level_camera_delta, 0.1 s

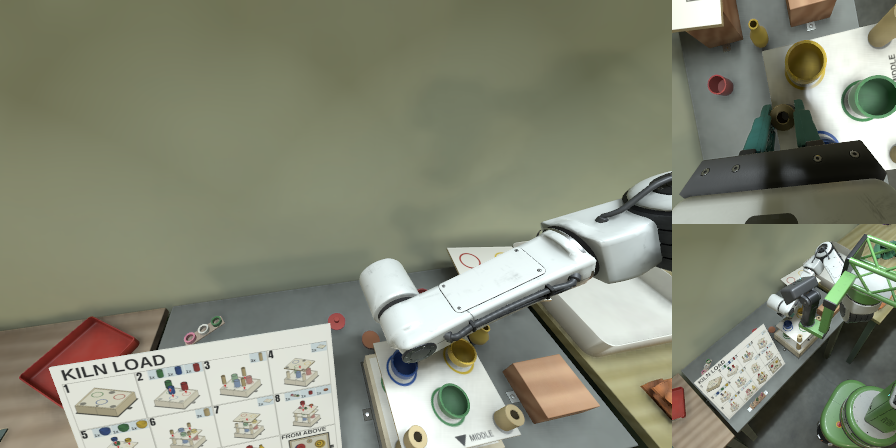R 191 526 235, 49 87 7, 14 0 -99, 28. Base. Camera 1476, 0 67 75, 100 0 0

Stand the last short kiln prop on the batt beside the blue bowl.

R500507500500500500495 B500500500
